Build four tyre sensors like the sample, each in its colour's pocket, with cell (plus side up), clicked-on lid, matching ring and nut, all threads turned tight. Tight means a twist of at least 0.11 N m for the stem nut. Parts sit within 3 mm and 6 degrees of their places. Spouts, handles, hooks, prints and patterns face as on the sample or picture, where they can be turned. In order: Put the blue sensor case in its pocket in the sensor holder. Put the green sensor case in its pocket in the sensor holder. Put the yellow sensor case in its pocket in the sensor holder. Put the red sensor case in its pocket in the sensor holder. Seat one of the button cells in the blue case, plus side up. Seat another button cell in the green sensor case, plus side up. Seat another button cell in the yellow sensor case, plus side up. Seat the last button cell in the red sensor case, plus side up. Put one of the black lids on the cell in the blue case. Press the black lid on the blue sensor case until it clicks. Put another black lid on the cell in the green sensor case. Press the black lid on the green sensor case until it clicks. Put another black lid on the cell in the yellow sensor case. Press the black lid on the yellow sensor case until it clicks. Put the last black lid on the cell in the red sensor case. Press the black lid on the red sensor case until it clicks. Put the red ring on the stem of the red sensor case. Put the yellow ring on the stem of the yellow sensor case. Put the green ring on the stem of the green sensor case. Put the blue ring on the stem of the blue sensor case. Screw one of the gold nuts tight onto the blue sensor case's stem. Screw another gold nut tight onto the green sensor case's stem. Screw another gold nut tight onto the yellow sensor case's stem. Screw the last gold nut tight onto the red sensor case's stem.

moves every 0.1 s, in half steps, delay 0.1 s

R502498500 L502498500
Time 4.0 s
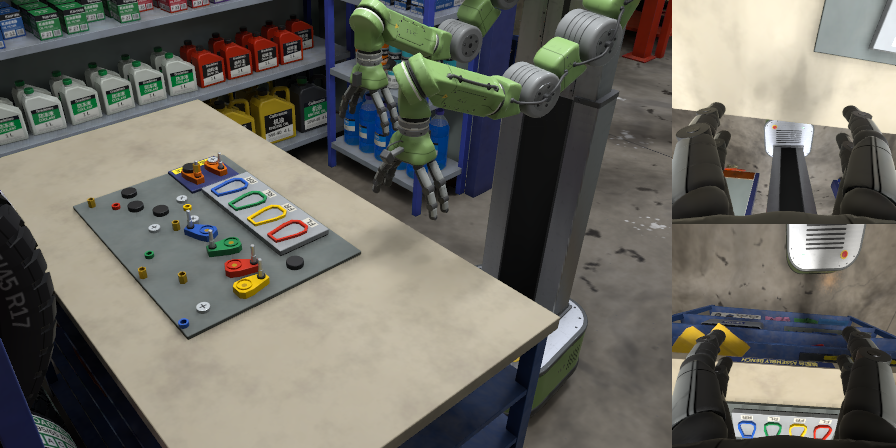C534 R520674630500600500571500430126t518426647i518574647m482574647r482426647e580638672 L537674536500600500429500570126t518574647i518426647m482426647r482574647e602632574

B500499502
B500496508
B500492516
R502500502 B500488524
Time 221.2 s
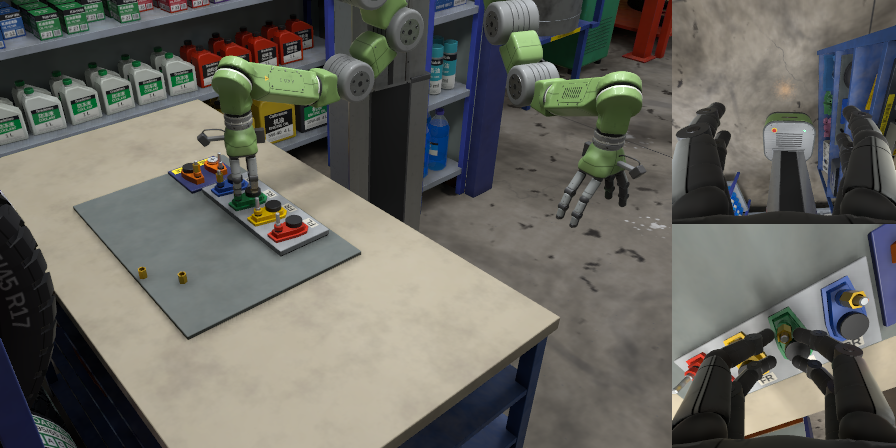C534 R448686571500600500474500597019t518483646i518517646m482516647r482484647e507641618 L636687544500600500414500448126t518574647i518426647m482426647r482574647e615646615

R502500498500530500500t501500500i500499500m500499500r500501500
R503498492500564500500t500504498i500493497m500493497r500507497
R502498488500592500500t500509496i500486494m500486494r500514494
R499500486500610500500t500514494i500481491m500481491r500519491
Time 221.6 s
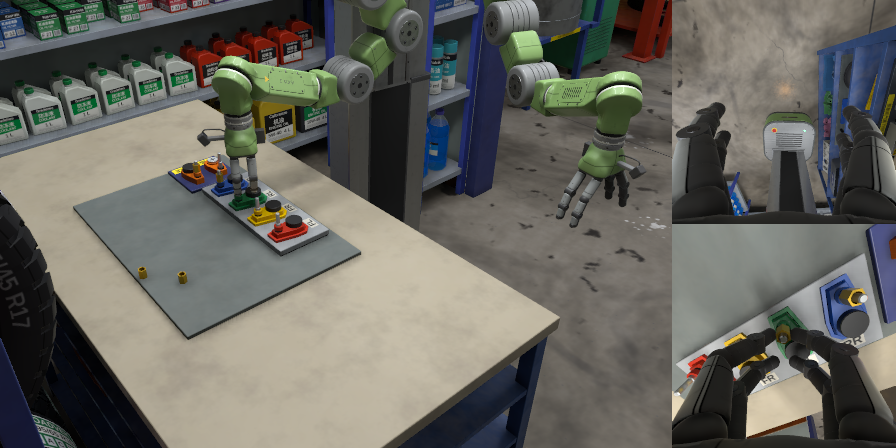C534 R448686570500600500489500599014t519485646i518514646m482513646r482487646e506643617 L636687544500600500414500448126t518574647i518426647m482426647r482574647e615646615

R493500484500618500500i500482492e486512487
R490500486498620500500m500488494r500512494e486504487
R488500490498622500500t500512495i500482492e486502487
R485500491500622500500e486502487
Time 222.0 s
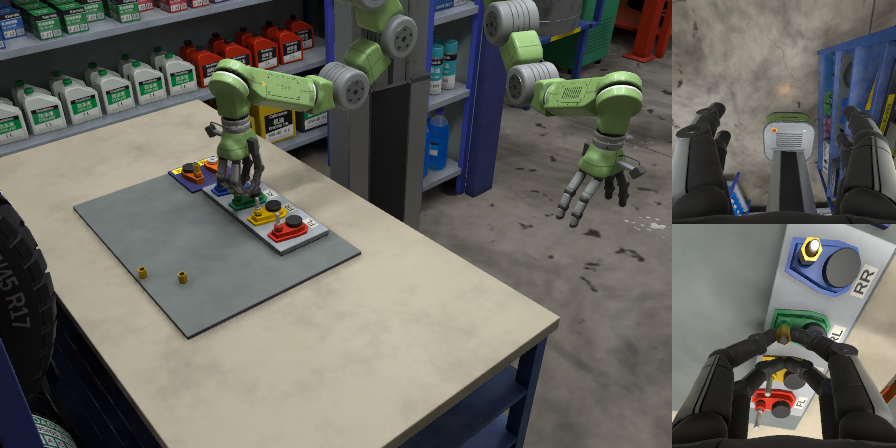C534 R447686567500600500564500577010t518487645i518513646m482506643r482494643e504645615 L636687544500600500414500448126t518574647i518426647m482426647r482574647e615646615

R485500495500620500500e484502487
R482500499500620500500e486506489 Le500498498
R483500503500620500500e487502494
R482500507500622500500e491498496
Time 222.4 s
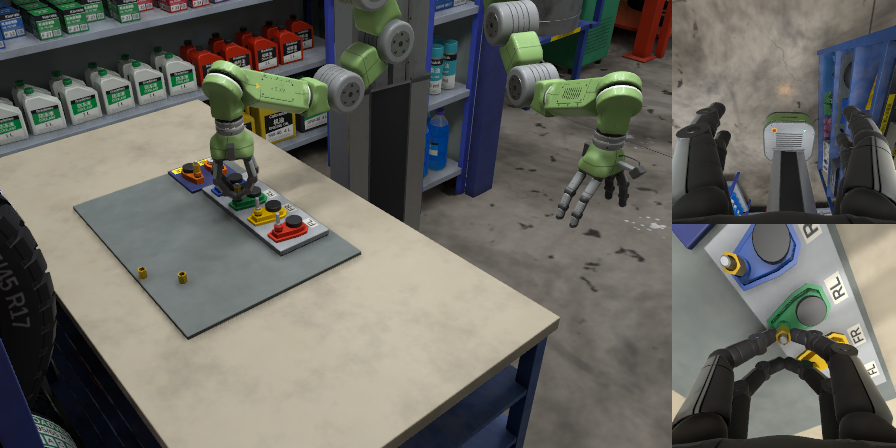C534 R444687565500600500600500501010t518487645i518513646m482506643r482494643e501646612 L636687544500600500414500448126t518574647i518426647m482426647r482574647e615646615

R484500511500622500500e492498499
R487500516500620500500e494504501
R489500516500620500500e497504504
R492500519500622500500e501500506
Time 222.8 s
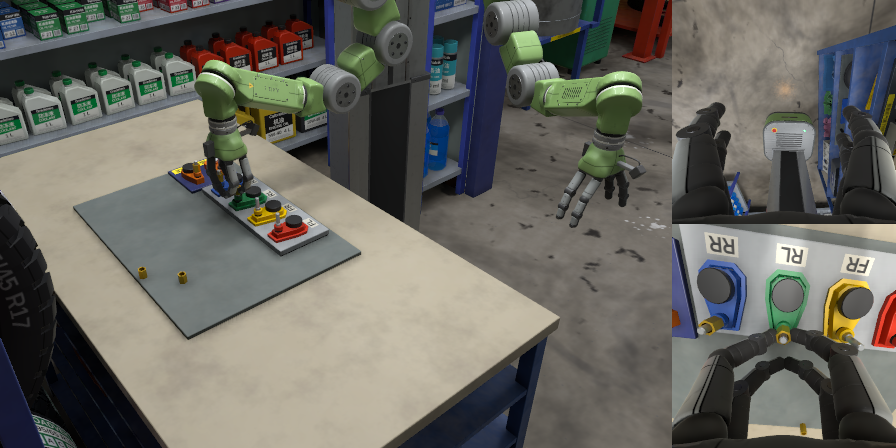C534 R440687567500600500566500424010t518487645i518513646m482506643r482494643e499646612 L636687544500600500414500448126t518574647i518426647m482426647r482574647e615646615

R496500522500622500500e505500507
R500498520500620502500e508504510
R504500521500620502500e510504510
R509500520500620500500e512502510
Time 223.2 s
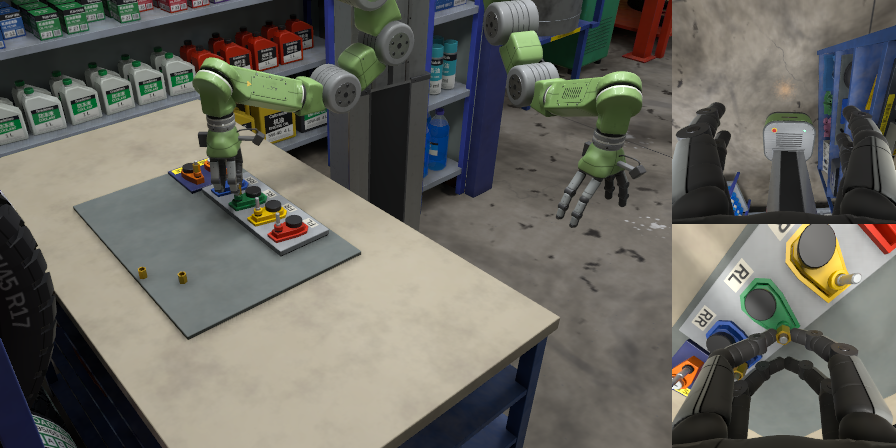C534 R439687571500600500485500401010t518487645i518513646m482506643r482494643e500646613 L636687544500600500414500448126t518574647i518426647m482426647r482574647e615646615

R511500516500620500500e512500510
R514500515500622500500e514500511
R516500511500622500500e515506509
R519500508500618500500
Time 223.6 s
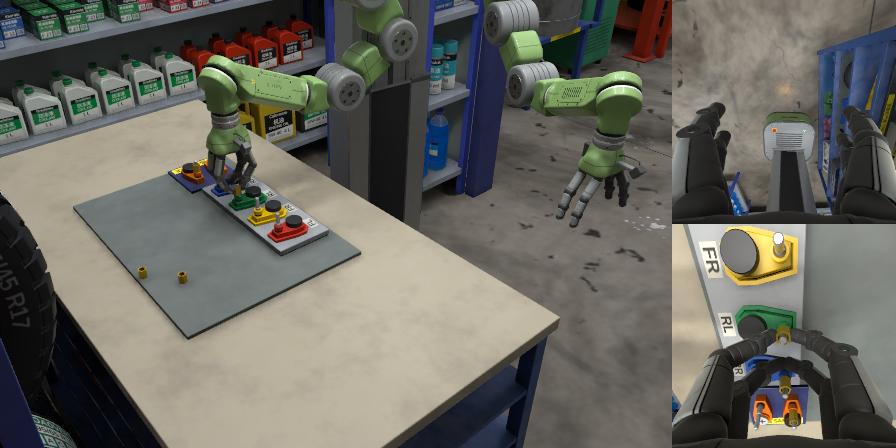C534 R441687574500600500415500447010t518487645i518513646m482506643r482494643e502646615 L636687544500600500414500448126t518574647i518426647m482426647r482574647e615646615

R518500503500604500500
R514500501500584500500
R508500501500550500500
hold
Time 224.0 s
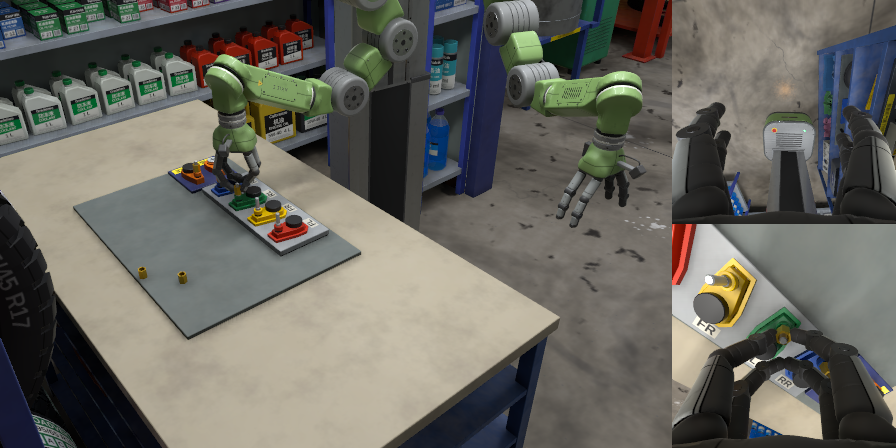C534 R445687574500600500402500518010t518487645i518513646m482506643r482494643e504650616 L636687544500600500414500448126t518574647i518426647m482426647r482574647e615646615

hold
hold
R500498502t500506498i500491497m500494498r500506498
R500496502500496500500t500499500i500499500m500499500r500501500
R497496504500478500500i500501500m500501500r500499500
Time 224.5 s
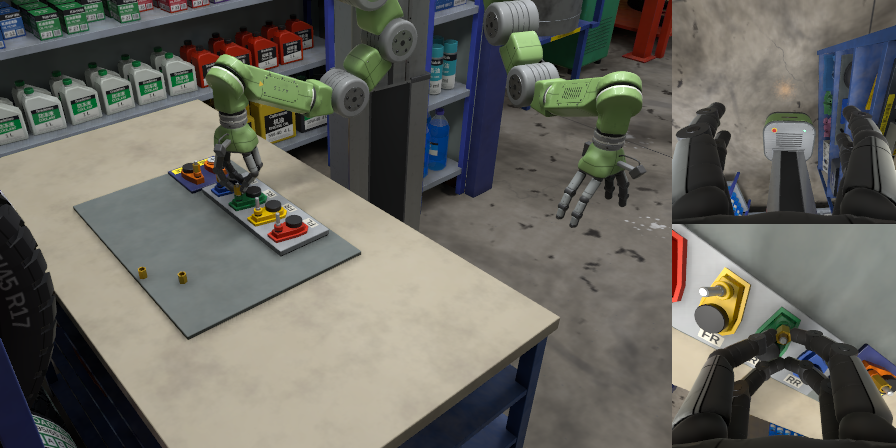C534 R445687574500600500403500526011t518486646i518513646m482506644r482494644e504650616 L636687544500600500414500448126t518574647i518426647m482426647r482574647e615646615

R493498503500452500500t500499500i500501500m500501500r500499500
R487498502500420500500t500499499i500502499m500502499r500498499
R484498501500398500500t500497500i500502500m500503500r500497500
R484498499498386500500t500494500i500505500m500509501r500491501
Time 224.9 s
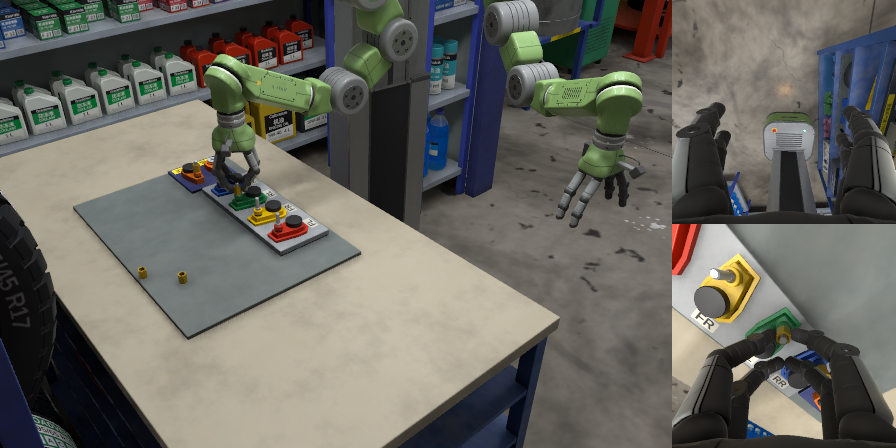C534 R443686574500600500401500485015t518484646i518515646m482508644r482492644e503647615 L636687544500600500414500448126t518574647i518426647m482426647r482574647e615646615

R485498495498384500500m500510502r500490502e492474497
R488498490500382500500t500497501m500509502r500491502e493470495 Le500494500
R490498488500384502500t500500501e493472493 Le500498500
R494500487500384502500m500503501r500497501
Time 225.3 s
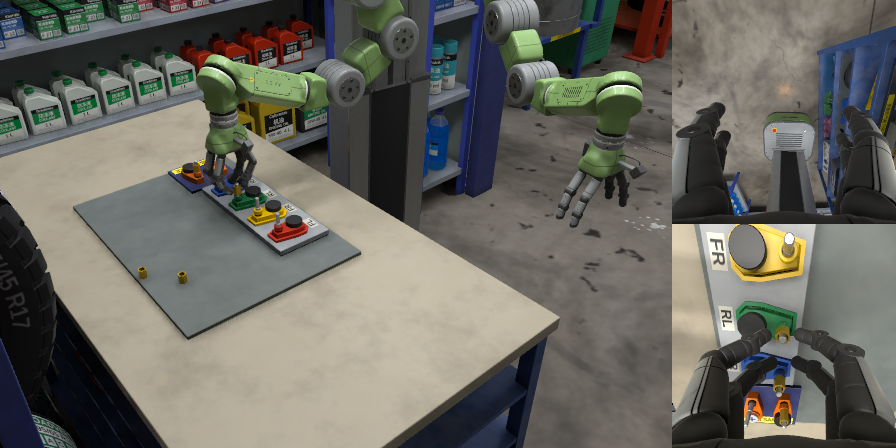C534 R440686573501600500436500423025t518479646i518520646m482517645r482483645e501643615 L636686544500600500414500448126t518574647i518426647m482426647r482574647e615645616

R497498485498384500500m500502501r500498501
R501498484500384500500e493498493
R505496485500384500500e495504493
R508498487500382500500e499504496
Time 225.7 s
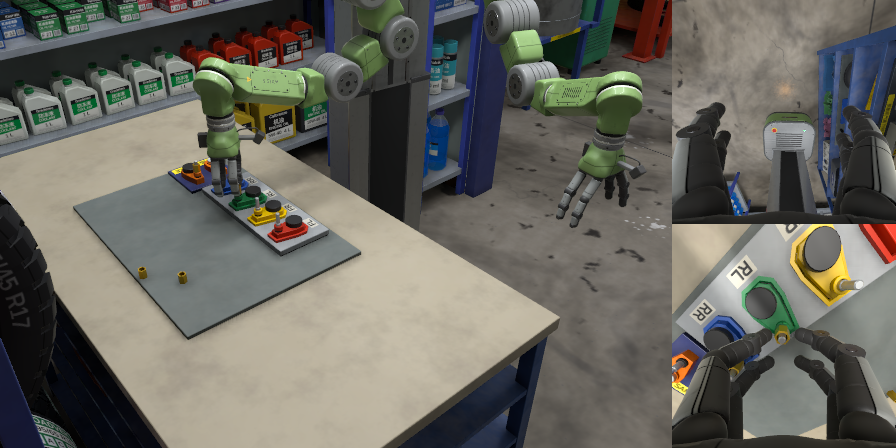C534 R439687569500600500524500403025t518480647i518520646m482520647r482480647e500640613 L636687544500600500414500448126t518574647i518426647m482426647r482574647e615646615

R510498488498382500500e502498498
R514500490498384500500e504500499
R515498495500384500500e506502501
R517498497500384500500e509504504
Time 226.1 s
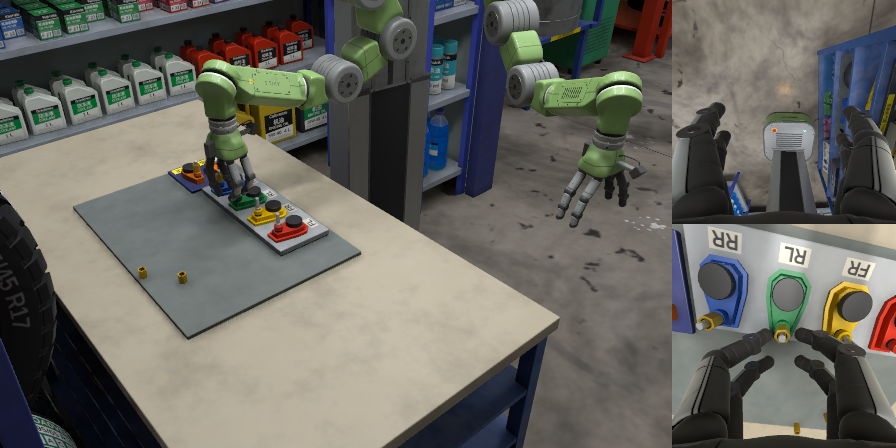C534 R441686566500600500583500444025t518480647i518520646m482520647r482480647e500640613 L636687544500600500414500448126t518574647i518426647m482426647r482574647e615646616

R518498499500382500500e511504506
R518498503500384500500e513502508
R517498509500384500500e515502509
R516498513498384500500e514504511
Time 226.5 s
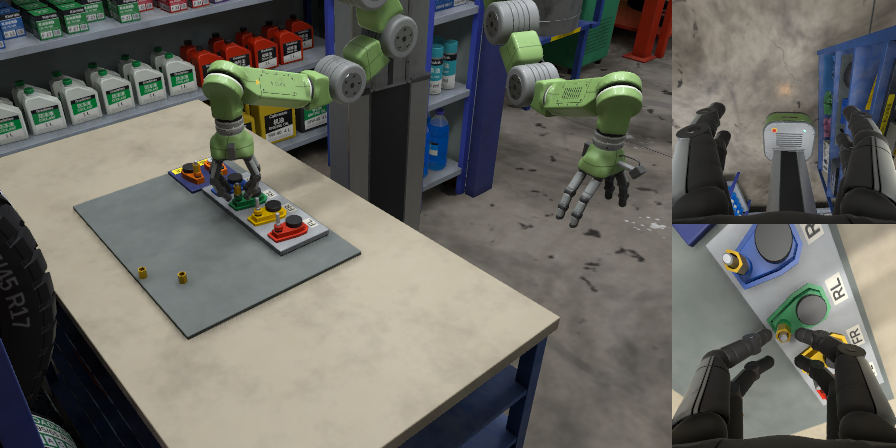C534 R445686565500600500597500524025t518480647i518520646m482520647r482480647e502640614 L636687544500600500414500448126t518574647i518426647m482426647r482574647e615646615

R514498515498382500500e514502511
R511498516500384500500e512502510
R509498518500384500500e510502510
R505500519500382500500e508504510
